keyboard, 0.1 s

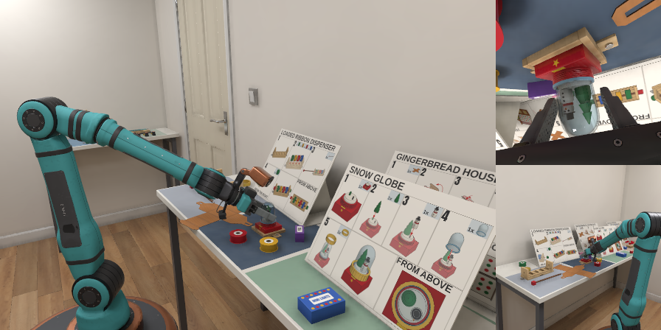R 52 484 1148, 83 54 13, -16 0 99, 62. Camera 1366, -1 26 96, 100 4 0

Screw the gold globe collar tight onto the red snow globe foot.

> a6 r16 s1
